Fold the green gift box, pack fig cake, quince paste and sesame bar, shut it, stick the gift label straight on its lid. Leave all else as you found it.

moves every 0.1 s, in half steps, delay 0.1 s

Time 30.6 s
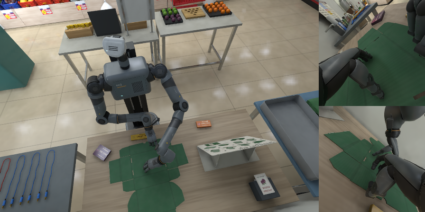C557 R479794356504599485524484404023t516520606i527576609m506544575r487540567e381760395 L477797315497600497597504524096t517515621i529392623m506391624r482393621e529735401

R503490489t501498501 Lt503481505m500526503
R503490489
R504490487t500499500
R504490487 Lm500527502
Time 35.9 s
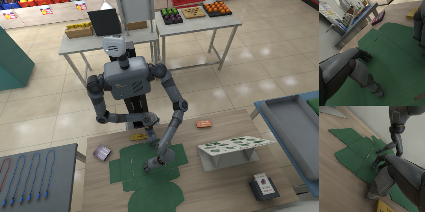C557 R479800358504599485525485404028t517515608i527576609m506544575r487540567e381760397 L476797315497600496597504524096t517512622i529394623m506394625r482393621e529735401

R502502486
R502500486t500503500e501496490
R502500486t500504499 Lt503488503m500520501
R501498487
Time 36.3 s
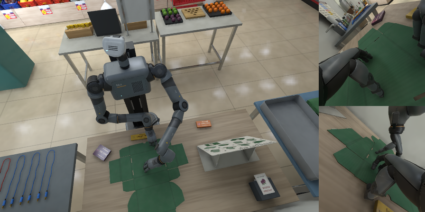C557 R479799358504599485525485404029t518514609i527576609m506544575r487540567e381760396 L476797315497600496597504524096t517512622i529394623m506394625r482393621e529735401

R501498487t500505498 Lm500520502
R504498487t500506498
R504496487t499506497
R504496487t499507497 Lt503488503m500519502
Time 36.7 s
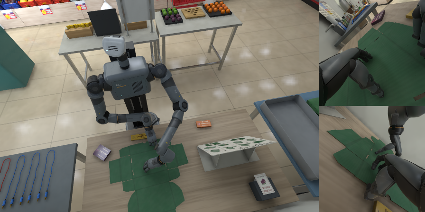C557 R479798358504599485525484404029t518514609i527576609m506544575r487540567e381760396 L476797315497600497597503524096t517512622i529394623m506394624r482393621e529735401

R502496486t500507497
Lm500519503
Rt500506497
hold
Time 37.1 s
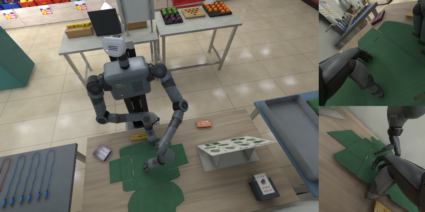C557 R479797358504599485525484404027t517516608i527576609m506544575r487540567e381760396 L476797315498600497597503524096t517512622i529394623m506394624r482393621e529735401

Rt500507496 Lt503489503m500519503
hold
Lm500519503
R502498480 L510546507
R502494477 Lm500518503
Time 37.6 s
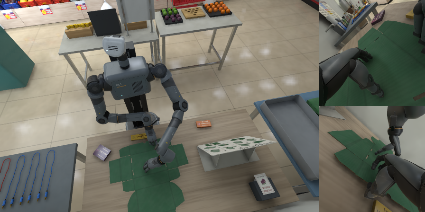C557 R479797358504599485525485404026t518517608i527576609m506544575r487540567e381760396 L477797315498600496597503524096t516512622i529394623m506393624r482393621e529735401

R502492477 Lt504490503
R502490477t499505496 Lt505490503
R502488477
R504486476t498504496
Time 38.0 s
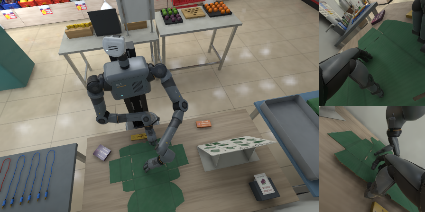C557 R479795358504599485525485404026t518517608i527576609m506544575r487540567e381760395 L477797314498600496597503524096t516512622i529394623m506393624r482393621e529735401

R502488474
R502490474 Lt506491502
R502490474t498503498
R504490473
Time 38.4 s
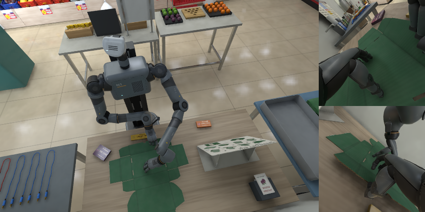C557 R480792357504599485525485404025t518518607i527576609m506544575r487540567e382760395 L477797314498600496597503524096t516512622i529394623m506393624r482393621e529735401

R504492473
R502494474 Lt506490503m500517503
R502496474t498502499 Lt506491502
R502496474 Lt506493502
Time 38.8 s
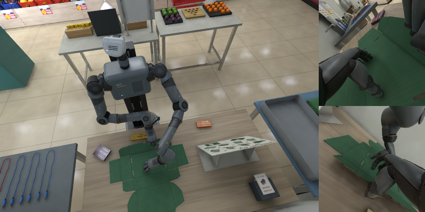C557 R480789355504599485525484404025t518518607i527576609m506544575r487540567e383759394 L477797314498600496597503524096t516512622i529394623m506393625r482393621e529735401

R502500477 Lt506494501
R501504482t498501499 Lt506496501
R500506483
Rt498501500
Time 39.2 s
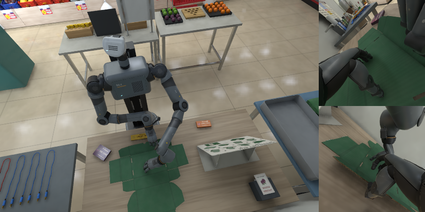C557 R481787354504599485525484404025t517518607i527576609m506544575r487540567e384759393 L477797314498600496597503524096t516513621i529394623m506393625r482393621e529735401

Lt506495501
Rt498501500 Lm500516503
hold
Lt507495501
R480504495497500500500
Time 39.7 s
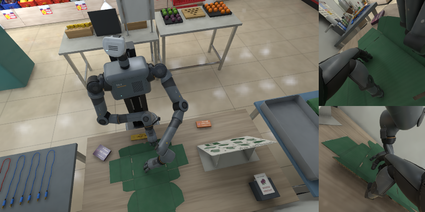C557 R481787353504599485525484404026t517517607i527576609m506544575r487540567e384759393 L477797314498600496597503523096t517513621i529394623m506393625r482393621e529735401

R451498511492500500500t499502500e445500508
R424498522489500497500t501500500e416494516
R406504512489500497500t502499501e396486519
R395512497489500497500e386472521 Lm500516503
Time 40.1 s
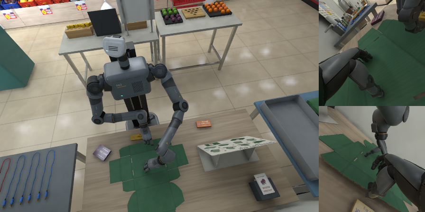C557 R468786356506597478524478406025t516518607i527576609m506544575r487540567e373759395 L477797314498600497597503523096t518513621i529394623m506393625r482393621e529735401

R395516488489500497500t501499500e386460521 L509544508
R396518481493502499500e392450521
R399520478497502500500e401442516 Lm500515503
R408524478e415440513 Lt505495501
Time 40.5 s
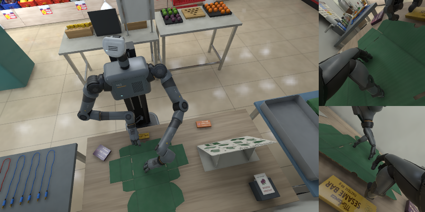C557 R445789354507596472523471407026t517517607i527576609m506544575r487540567e349751399 L477797314498600497597503523096t518513621i529394623m506393625r482393621e529735401

R420528476e431444512
R443530479
R467532485
R487528488
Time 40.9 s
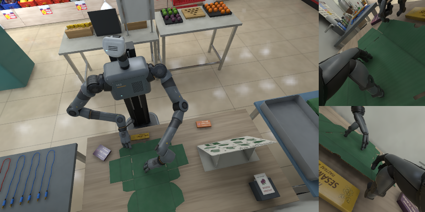C557 R430794351507596471523471407026t517517607i527576609m506544575r487540567e334739402 L477797314498600497597503523096t518513621i529394623m506393625r482393621e529735401

R498520484 Lm500515503
R504512479
R507506476 Lt504495502
R506504473
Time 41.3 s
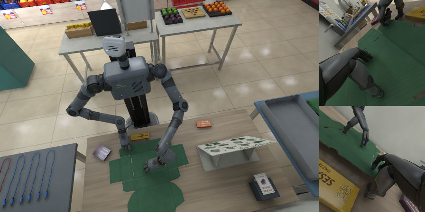C557 R429798348507596471523470407026t517517607i527576609m506544575r487540567e334739402 L477797314498600497597503523096t518513621i529394623m506393625r482393621e529735401

R509502470 L510544510
R515496473499500499500 Lm500514503
R522488483491500497500 Lm500513503
R529478487486500498500e517514491 Lt504495501
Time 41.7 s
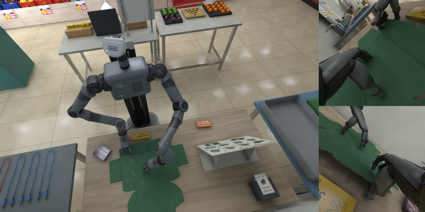C557 R431797343508595470523469408026t517517607i527576609m506544575r487540567e336740400 L476797314497600497597503523096t517513621i529394623m506394625r482393621e529735401

R538470486484500496500e522518488
R546464483487500496500e528520485 Lm500513503
R549464480491500497500
R540466472
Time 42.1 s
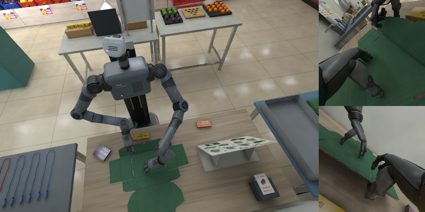C557 R439790341510591460522459412027t517516608i527576609m506544575r487540567e340744398 L477797314498600497597503523096t517512621i529394623m506393625r482393621e529735401

R526470461
R517474453500500500500
R514482450
R513490446507500501500t501502499 Lm500513502
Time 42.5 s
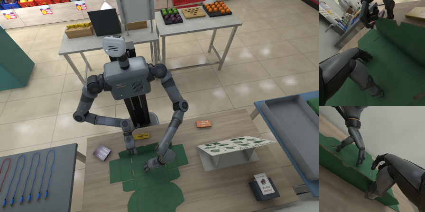C557 R444784334510590459522457412028t517515608i527576609m506544575r487540567e345746393 L477797314498600497597503523096t517512621i529394623m506393625r482393621e529735401

R514500444518500504500e519494460
R514508444524500507500t501503499
R513516449524500507500
R510520454524500507500
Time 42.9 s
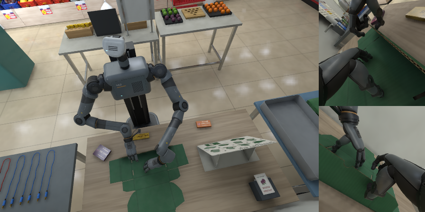C557 R447784325507595470523469408027t518516608i527576609m506544575r487540567e349745386 L477797314498600497597503523096t517512621i529394623m506393624r482393621e529735401

R510524460523500505500 Lm500513503
R508526463520500505500t500502499
R508528469516500504500t500502499
R505526474509500503500
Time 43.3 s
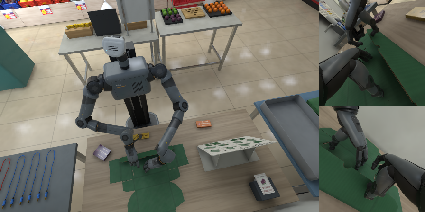C557 R448788318504599485524484404026t518517607i527576609m506544575r487540567e355744380 L477797314498600497597503524096t517512621i529394623m506393624r482393621e529735401

R502524477
R502526477
R502528477 L509546508
R501526479 L507548507
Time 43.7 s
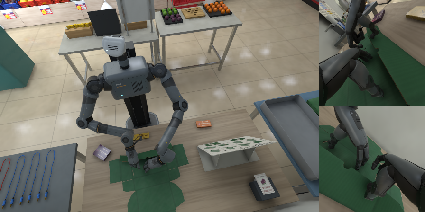C557 R449790317503599487524487404027t517516607i527576609m506544575r487540567e357744378 L477797314498600496597503524096t516512621i529394623m506393624r482393621e529735401

Rt501503500
hold
hold
Lt506496501
hold
Rt502504500
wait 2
R501524482
Rt502505500
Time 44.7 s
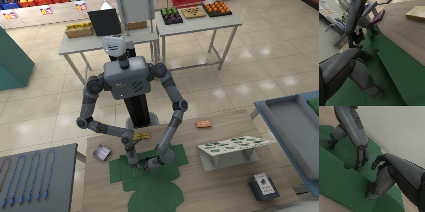C557 R449790317503599487525487404027t517516607i527576609m506544575r487540567e357744378 L477797314498600496597503524096t516512621i529394623m506393624r482393621e529735401

hold
Lt507496501
Rt503505500
hold
Rt503506500
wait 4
Rt503507500
hold
L509548508
hold
hold
Rt504508500 Lt507497501
hold
hold
L509550508
hold
Rt503509500
Lt508496501
hold
Lm500513504
hold
Rt503510500
Lm500513503
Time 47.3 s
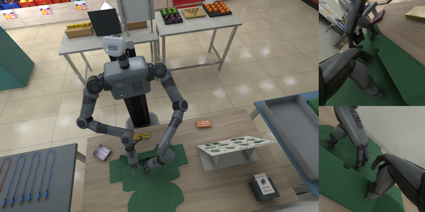C557 R449790317503599487525487404027t517516607i527576609m506544575r487540567e357744378 L477797314498600496597503524096t518512621i529394623m506393625r482393621e529735401

Lt506497501
R500522486497502500500t504510500
R496500504491502497500e483500512 Lm500513502
R491476527484500496500 Lt506496501
R487468543474500495500 L509550508m500512502
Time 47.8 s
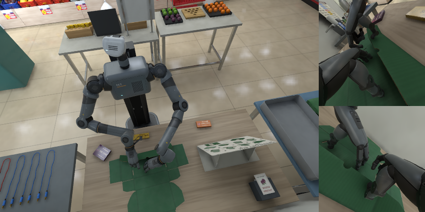C557 R448789318504599485524484404024t518519608i527576609m506544575r487540567e355744379 L477797314497600496597503524096t518513621i529394623m506394625r482393621e529735401

R483474556467502494500t500503500 L510548510
R484490557470502494500t499500500 L510546510t504496501m500511503
R487504551476500493500t498497500e470500543 Lt504496501
R490512540t498495500
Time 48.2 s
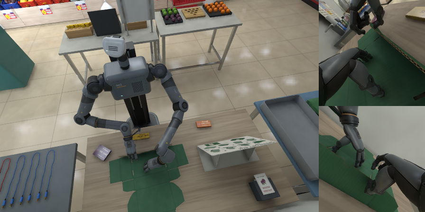C557 R445782329508593464522463410018t520525608i527576609m506544575r487540567e348746389 L477797314498600497597503523096t519513621i529394623m506394624r482393621e529735401

R492518528t498493500
R498514514500500500500 Lt503496501
Rt499496500
Lm500511503
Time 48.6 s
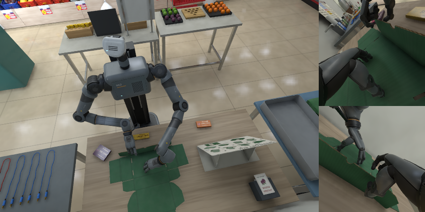C557 R444784336510590459522457412025t518518608i527576609m506544575r487540567e345746394 L477797314498600497597503523096t518513621i529394623m506393624r482393621e529735401

Lt503496501
hold
hold
Lt502496501
Lm500510503
hold
hold
L509546508
R503504494 Lt502496501
hold
hold
Lm500510503
Lt501496501
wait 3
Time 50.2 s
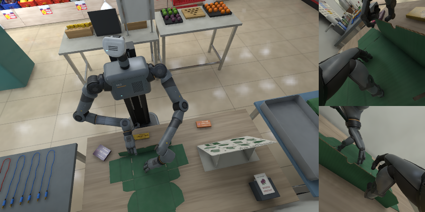C557 R444784336510590459522457412026t518517608i527576609m506544575r487540567e345746394 L477797314498600497597503524096t517512622i529394623m506393625r482393621e529735401

hold
Lm500509503
hold
R500504494
hold
hold
hold
hold
hold
hold
hold
hold
hold
Lt501496501
hold
hold
R503504494 L509546508
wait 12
R501504493 L507546507
hold
hold
R502502483 Lt500497500m500510502
R504498470
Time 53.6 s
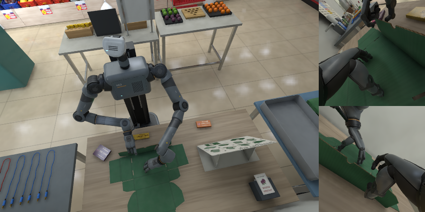C557 R444784336510590459522457412026t518517608i527576609m506544575r487540567e345746394 L477797314498600497597503524096t517511622i529394623m506393625r482393621e529735401

R508496463504500501500
R510500460507500501500 Lt501495501
R513504454514500502500
R513508452520500505500e522496463 Lm500510503
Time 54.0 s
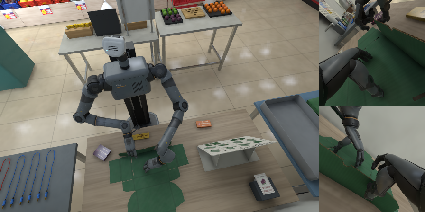C557 R445783330510591461522459411027t517516608i527576609m506544575r487540567e347745391 L477797314498600497597503525096t517512621i529394623m506393624r482393621e529735401

R512514453523500505500t500501500e523494461
R512520456523500505500e523494464
R510522460521500507500 L509546508
R509524462520500505500
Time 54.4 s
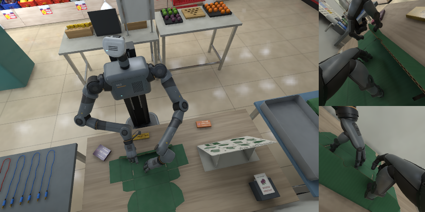C557 R447785322506597475523474406027t517516608i527576609m506544575r487540567e351745383 L477797314498600497597502524096t517512621i529394623m506393624r482393621e529735401

R508526466516500504500
R506526473511500503500
R505524477 Lm500510503
R504526479 Lm500510504
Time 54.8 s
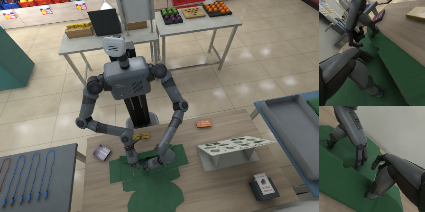C557 R448790317503599487524486404027t517516608i527576609m506544575r487540567e356744379 L477797315498600497597502525096t517512621i529394623m506392624r482393621e529735401

R502528480 Lm500511504
R502530480497502500500t501502500 L507546507
R501532479t501503500
L506548506
